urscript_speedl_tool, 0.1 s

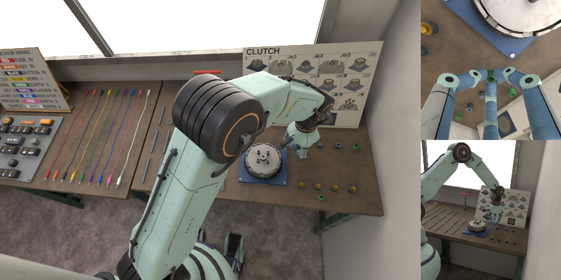R 172 746 350, 1 100 0, -2 0 100, 11, tips 0 -14 146, 11 6 146, -11 6 147. Base. Camera 810, -16 87 47, 98 18 0

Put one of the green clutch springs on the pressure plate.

speedl(in_tool([0.175, -0.028, -0.122, 0.00, 0.00, 0.00]), a=5)
rq_move(255)
set_thumb([0.000, 0.000, 0.000])
set_index([0.000, 0.000, 0.000])
set_middle([0.000, 0.000, 0.000])
set_base([0.000, 0.000, 0.00])
